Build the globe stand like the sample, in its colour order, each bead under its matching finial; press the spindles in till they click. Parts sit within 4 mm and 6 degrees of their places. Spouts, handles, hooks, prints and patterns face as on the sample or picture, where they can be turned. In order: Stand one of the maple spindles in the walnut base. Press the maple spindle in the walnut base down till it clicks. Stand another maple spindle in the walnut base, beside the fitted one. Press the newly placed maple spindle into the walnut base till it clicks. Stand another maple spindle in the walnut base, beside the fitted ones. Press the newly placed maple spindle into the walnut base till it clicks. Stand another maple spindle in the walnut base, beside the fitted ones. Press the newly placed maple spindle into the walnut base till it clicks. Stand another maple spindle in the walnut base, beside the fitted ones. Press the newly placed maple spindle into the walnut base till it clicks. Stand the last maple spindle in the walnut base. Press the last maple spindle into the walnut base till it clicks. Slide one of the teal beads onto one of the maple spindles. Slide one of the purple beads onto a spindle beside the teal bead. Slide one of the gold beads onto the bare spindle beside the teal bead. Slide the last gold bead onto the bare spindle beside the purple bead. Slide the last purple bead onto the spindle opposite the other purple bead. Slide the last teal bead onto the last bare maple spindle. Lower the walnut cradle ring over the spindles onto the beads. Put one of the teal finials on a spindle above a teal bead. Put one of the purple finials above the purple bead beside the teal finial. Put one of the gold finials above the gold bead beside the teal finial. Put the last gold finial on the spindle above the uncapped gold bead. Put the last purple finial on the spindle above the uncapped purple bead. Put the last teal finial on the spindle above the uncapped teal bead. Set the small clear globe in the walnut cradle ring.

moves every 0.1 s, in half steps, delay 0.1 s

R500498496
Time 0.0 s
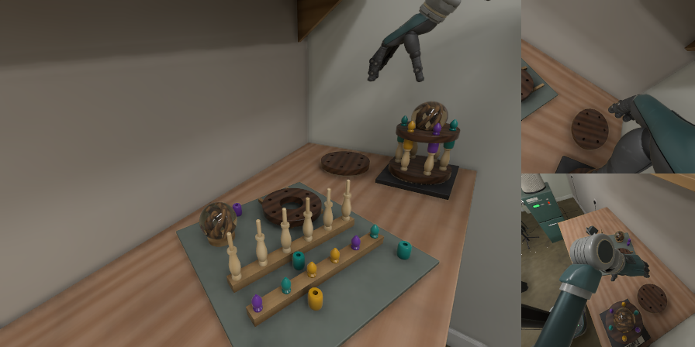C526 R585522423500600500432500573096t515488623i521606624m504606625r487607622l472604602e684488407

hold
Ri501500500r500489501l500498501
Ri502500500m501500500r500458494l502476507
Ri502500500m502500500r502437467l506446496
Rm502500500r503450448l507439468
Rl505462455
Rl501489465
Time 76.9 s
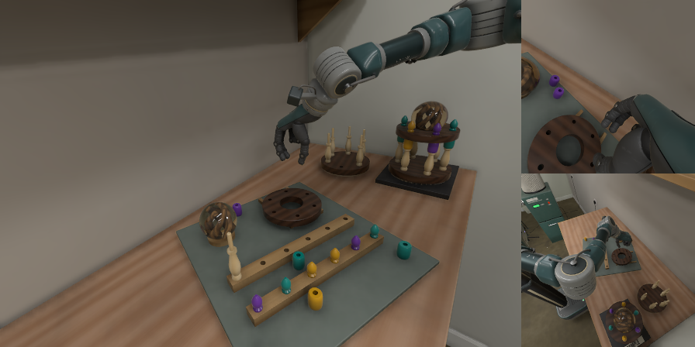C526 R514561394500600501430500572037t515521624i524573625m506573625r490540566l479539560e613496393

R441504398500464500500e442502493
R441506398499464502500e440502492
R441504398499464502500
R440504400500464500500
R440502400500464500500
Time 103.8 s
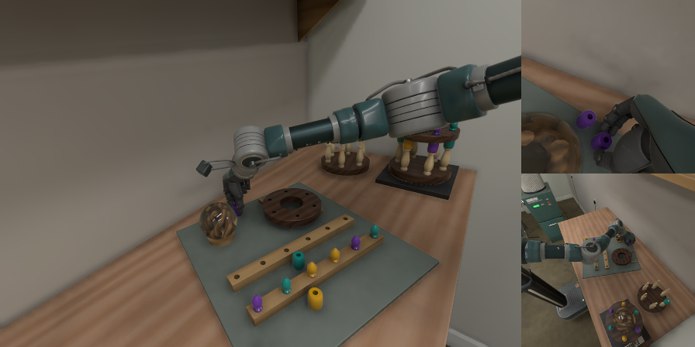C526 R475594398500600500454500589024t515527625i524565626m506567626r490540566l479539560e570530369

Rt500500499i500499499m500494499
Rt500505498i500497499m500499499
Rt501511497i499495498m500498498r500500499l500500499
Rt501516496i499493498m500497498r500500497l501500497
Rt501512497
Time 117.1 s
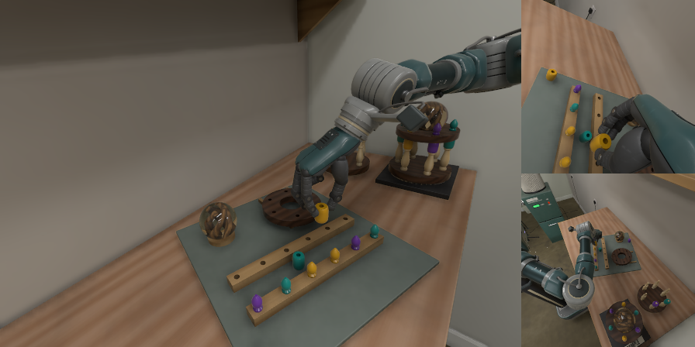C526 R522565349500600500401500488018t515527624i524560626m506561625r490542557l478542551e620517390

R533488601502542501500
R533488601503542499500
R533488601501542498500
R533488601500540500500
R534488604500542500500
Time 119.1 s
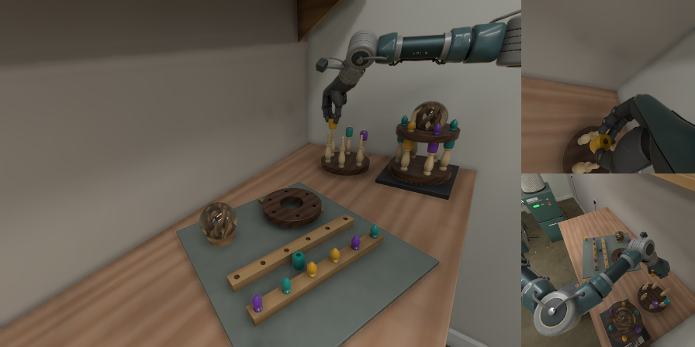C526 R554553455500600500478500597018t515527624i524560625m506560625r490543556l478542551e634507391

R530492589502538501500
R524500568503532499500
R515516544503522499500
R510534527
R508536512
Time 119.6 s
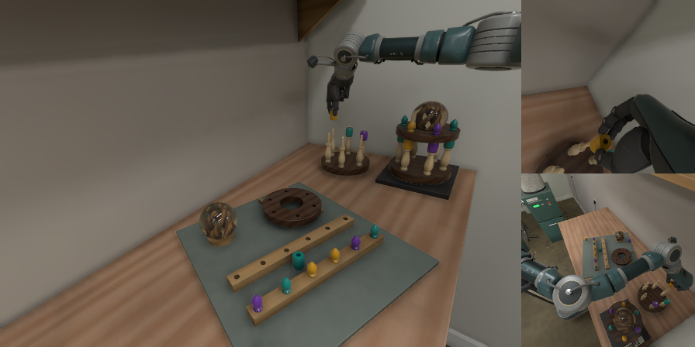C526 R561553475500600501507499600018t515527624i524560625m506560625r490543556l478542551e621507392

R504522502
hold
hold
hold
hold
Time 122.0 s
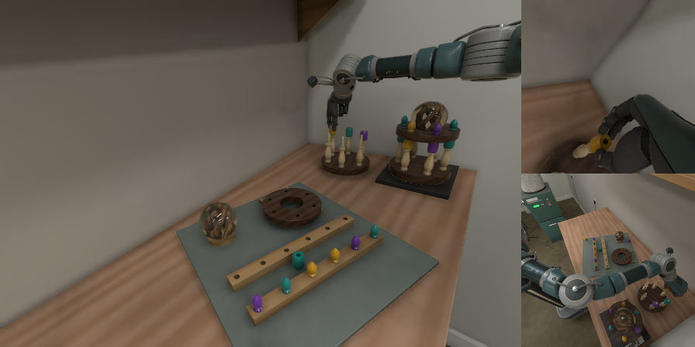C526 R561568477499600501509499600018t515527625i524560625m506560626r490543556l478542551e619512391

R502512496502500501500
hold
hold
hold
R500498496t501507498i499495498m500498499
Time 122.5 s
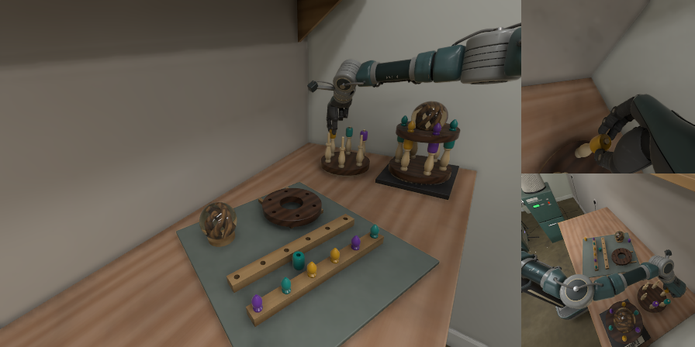C526 R561571477499600502509498600018t515527625i524560625m506560626r490543556l478542551e619514391

R500500496t501500500i500499500m500499500
Rt500499500i500501500m500501500
R502496496t500499500i500502500m500502500
R502480496t500498500i500502500m500503500
R501456494t500497500i500503500m500503500
R494432480t500493500i500510500m500510500r500498504l501498502
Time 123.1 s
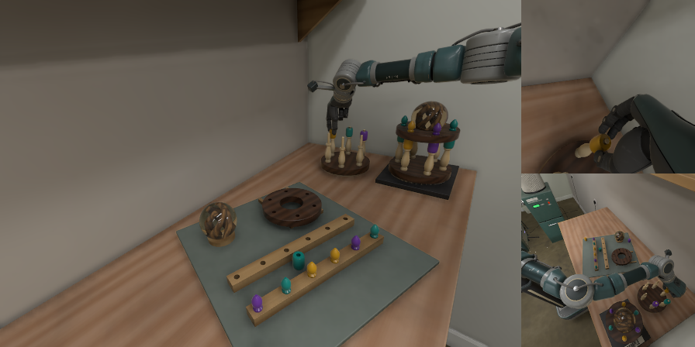C526 R561570477499600502509498600023t515524625i524562625m506563626r490543556l478542551e619513391

R487422466500498500500t500490500i500514500m500514500r500499503l501497503
R481440450500488500500t500493500r500498507l500498505
R477468439500478500500t500498500
R471498420499470497500r500500504
R463510404498466499500r500500502l501500502
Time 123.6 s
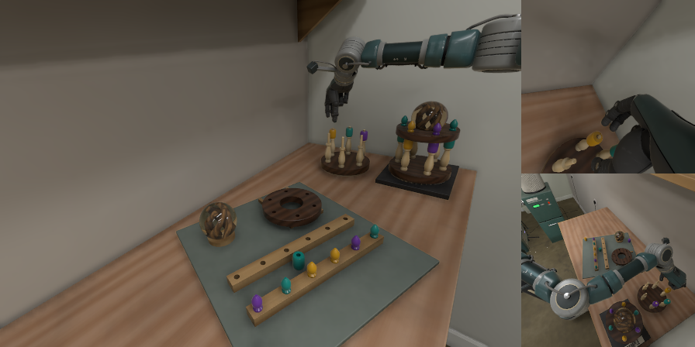C526 R558556469498600502502498600046t514515625i524576626m506577626r490541562l478539556e626508392

R458514390500464500500r500500502
R458514386500464500500l501500502
R458516386500466500500r500500502l500500502
R457518388498466499500
R457518388498466499500
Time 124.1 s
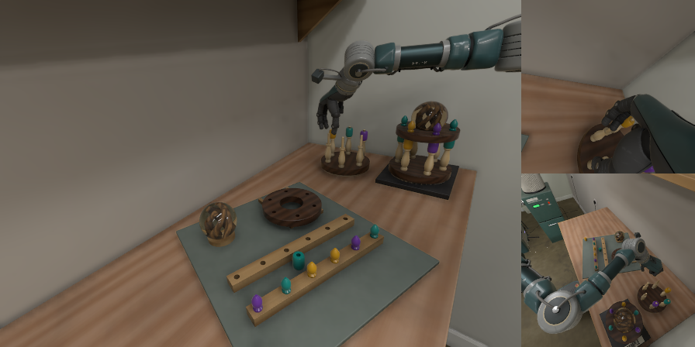C526 R548559443499600502472497596046t514516625i524577626m506577626r490541565l479539559e635509390

R457516388498464499500
R457516388500464500500
R457516388500464500500
R457516388498466499500
R457516388498466499500
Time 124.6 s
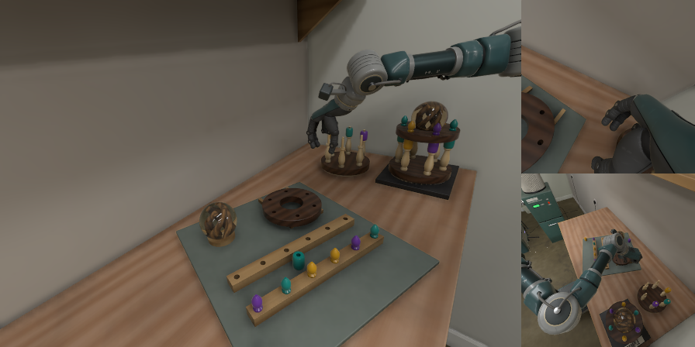C526 R538564415499600502445498583046t514516625i524577626m506577626r490541566l479539559e636511390

R457518388498466499500
R457518388500466500500
R458516386500466500500e463512503
R458516386500466500500e460518501
R457516388499464502500e454520499
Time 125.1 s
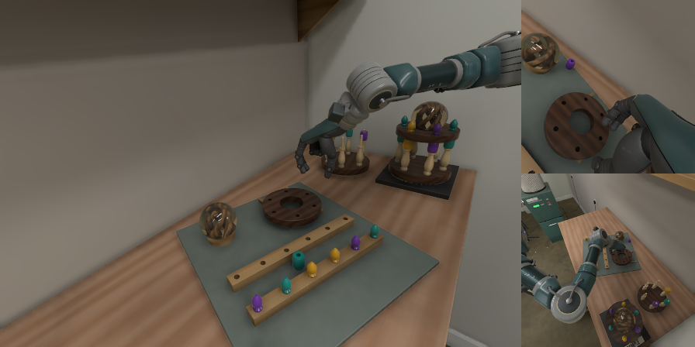C526 R527569388499600501423499563046t514516625i524577626m506577626r490541566l479539559e628516390

R457518388498464499500
R457516388498466499500
R457516388500466500500
R458518386500466500500
R457516388500466500500
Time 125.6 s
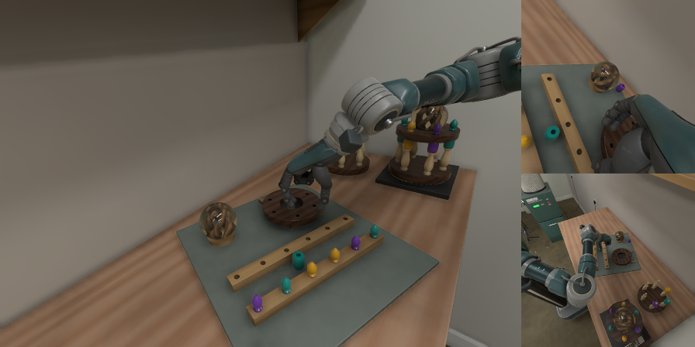C526 R517573360500600500407499537046t514516625i524577626m506577626r490541566l479539559e614522389

R457516388500466500500
R457516388500466500500
R457516388500464500500
R457516388500464500500
R459516389499466502500
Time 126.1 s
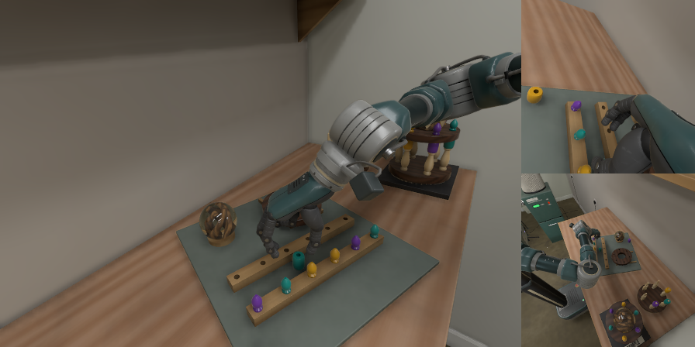C526 R506578332500600501400500508046t514516625i524577626m506577626r490541566l479539559e595529383

R459516389497466501500
R462516397498466499500
R467516410500468500500
R477524435500478500500
R486530458
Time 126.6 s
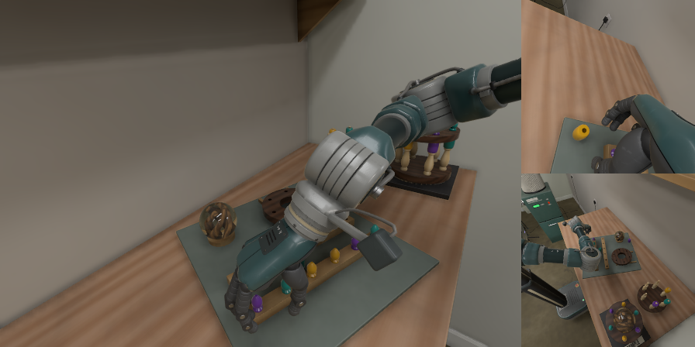C526 R496582306500600500402500478046t514516625i524577626m506577626r490541566l479539559e576532373

R496524480
hold
hold
hold
R499500497
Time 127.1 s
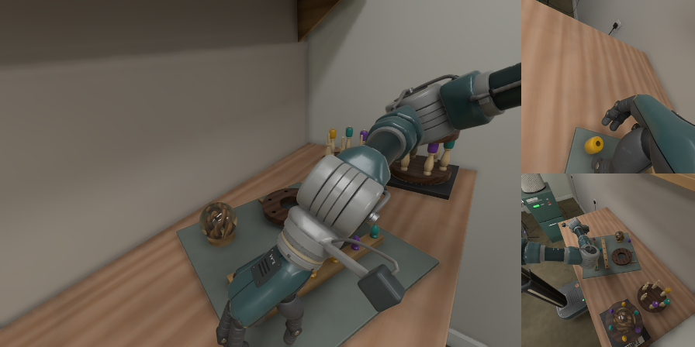C526 R495586301500600500403500474046t514516625i524577626m506577626r490541566l479539559e573534369

R499502497t501503500i500497500m500497500
R498514499t501506500i500494500m500494500
R497528501502500501500
R497538501t500505500i500494500m500494500
R500536500t500505500i500494500m500494500
R501524498t500505500i500494500m500494500
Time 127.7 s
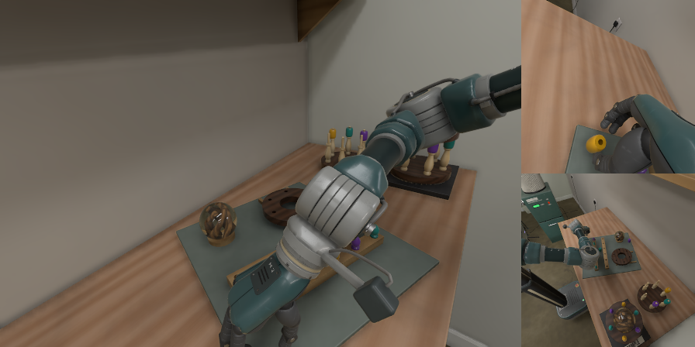C526 R494591302500600500403500474034t515522625i524570626m506571626r490541566l479539559e574536369

Rt500505500i500494500m500494500
Rt500506500i500494500m500494500
Rt500506500i500494500m500494500
Rt500500499i499499499m500494499
Rt500506499i499497499m500498499r500499499
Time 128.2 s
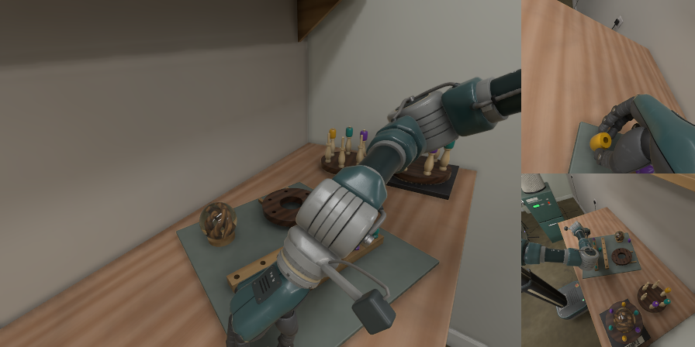C526 R494594302500600500403500474020t515528625i525563626m506562626r490541566l479539559e574538368

Rt501512497i499495498m500497498r500500497l500500498
Rt501517495i499493498m500496497l501500497
Rm500494497r500500497
Rt501514496i498492498r500500497l501501497
Rr500500497
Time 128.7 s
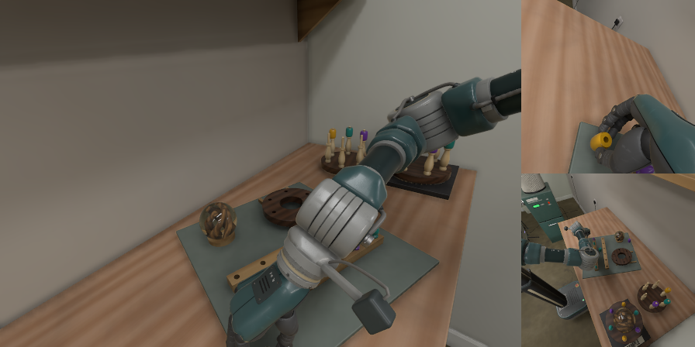C526 R494594302500600500403500474018t515529624i524562626m506562625r490541563l479539557e574538368

Rr500500497l500500498
Rr500500497l500500498
R501500498
Rr500501497l500501498
hold
hold
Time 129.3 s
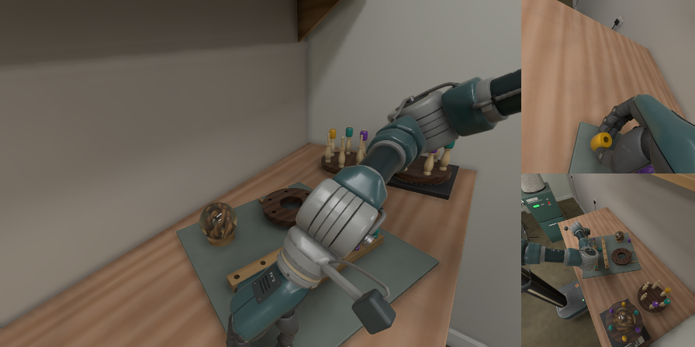C526 R494594302500600500403500474018t515529624i524562626m506562625r490541558l479540552e574538368

R501484498t502513496r499501499l500501499
R502464501
R505434509
R510418520r500501499e507462528
R521418536500506500500
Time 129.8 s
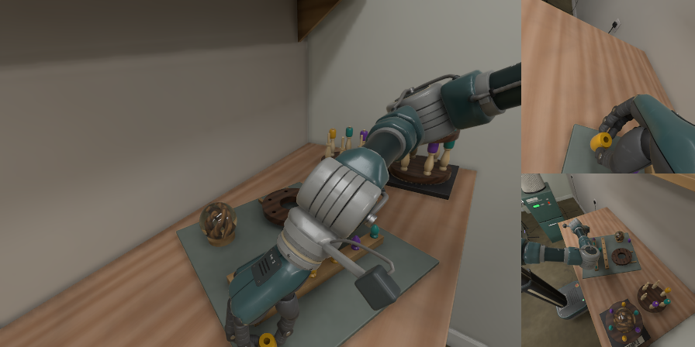C526 R495585303500600500403500475018t515529624i524562626m506562625r490542556l478541551e574534370

R529432551500514500500
R535452562500526500500
R536470570500536500500
R544482582500540500500
R550486593500538500500
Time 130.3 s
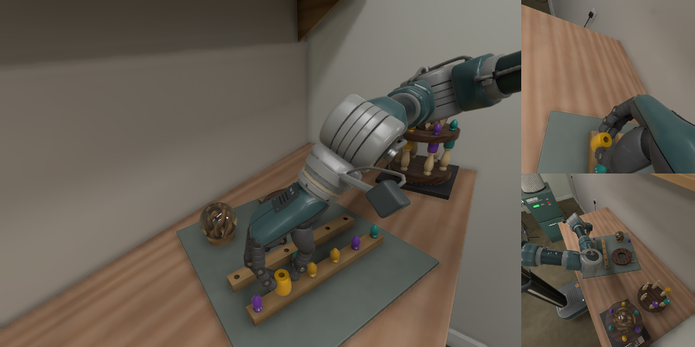C526 R502572318499600500400499494018t515529624i524562626m506562625r490543556l478541551e583527379

R555488600500538500500
R555488600500536500500
R555486600502536501500
R555486600503536499500
R555488600501534498500
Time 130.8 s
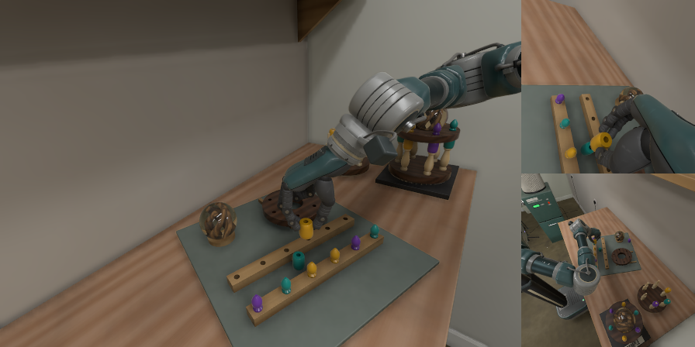C526 R516569344498600500403498526018t515529624i524562626m506562625r490543556l478541551e605523387

R555488600500534500500
R556486598500534500500
R558486595502536501500
R557486592502536501500
R557488592500538500500
